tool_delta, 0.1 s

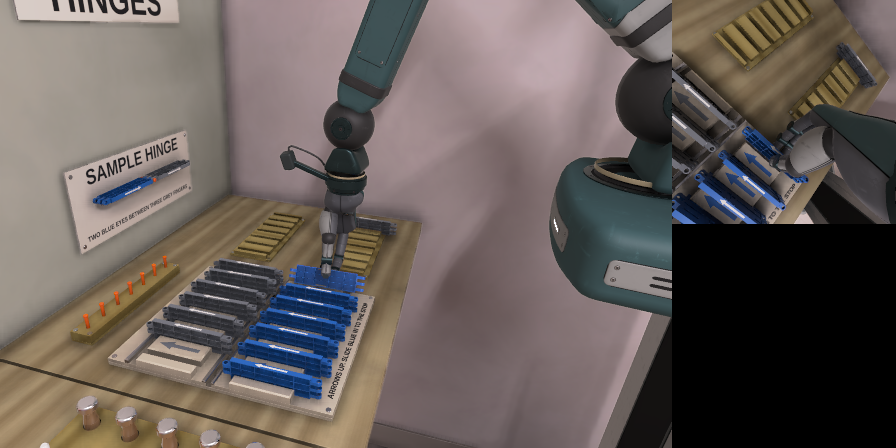R 3 370 635, -14 80 -59, 18 60 78, 5, tips 15 36 125, 24 56 125, 7 55 125. Base. Camera 414, 2 41 91, 100 -4 0

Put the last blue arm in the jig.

R500497501500501501504t500497500i500503500m500503500 B500500500
